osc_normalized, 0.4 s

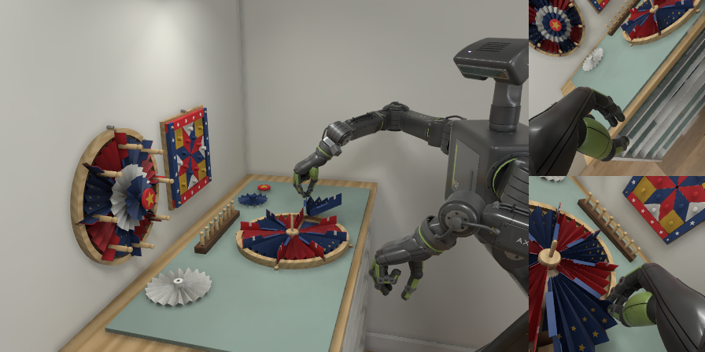R 489 -296 966, 0 -1 -100, 100 2 0, 0, tips 15 42 124, 24 54 125, 6 53 125, -10 43 56, -22 42 51. L 329 332 1000, 2 0 -100, -84 55 -2, 22, tips 15 -28 125, 24 -65 125, 7 -65 125, -10 -41 66, -21 -40 59. Base. Camera 525 1134 1511, 7 -95 -32, -100 -6 -3

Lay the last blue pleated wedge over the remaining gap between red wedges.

[0.050, 0.076, 0.006, 0.006, -0.010, -0.279, 1.00, 0.000, 0.000, 0.000, 0.000, 0.000, 0.000, 0.000, 0.000, 0.000, 0.000, 0.000, 0.000, 0.000, 0.000, 0.000, -0.142, 0.211, 0.032, -0.001, 0.014, -0.277, 0.55, 0.000, 0.000, 0.000, 0.000, 0.000, 0.000, 0.000, 0.000, 0.000, 0.000, 0.000, 0.000, 0.000, 0.000, 0.000, 0.000, 0.000, 0.000]
